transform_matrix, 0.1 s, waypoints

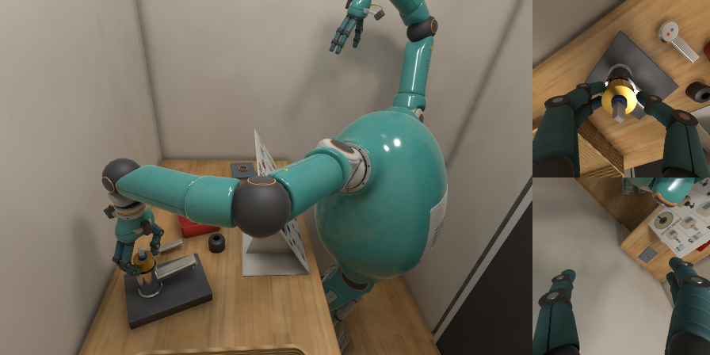R 249 -187 536, 20 0 -98, 0 100 0, 126, tips 0 -75 146, 12 74 147, -12 74 147. L 284 623 139, 0 0 -100, 20 -98 0, 43, tips 0 30 145, 12 -30 147, -12 -30 147. Base. Camera -231 832 703, 51 -66 -55, -77 -64 5
right matrix: -0.980 0.001 0.200 0.249 0.001 1.000 0.002 -0.187 -0.200 0.002 -0.980 0.536; gripper: 0.126; thumb: 0.000 -0.075 0.146; index: 0.012 0.074 0.147; middle: -0.012 0.074 0.147
left matrix: 0.981 0.195 0.005 0.284 0.195 -0.981 0.001 0.623 0.005 0.000 -1.000 0.139; gripper: 0.043; thumb: 0.000 0.030 0.145; index: 0.012 -0.030 0.147; middle: -0.012 -0.030 0.147
base: 0.000 0.000 0.000

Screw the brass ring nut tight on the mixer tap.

right matrix: -0.981 0.002 0.192 0.249 0.001 1.000 -0.001 -0.187 -0.192 0.000 -0.981 0.536
left matrix: 0.618 0.786 0.001 0.284 0.786 -0.618 -0.005 0.623 -0.003 0.004 -1.000 0.139; gripper: 0.047; thumb: 0.000 0.032 0.145; index: 0.012 -0.032 0.147; middle: -0.012 -0.032 0.147
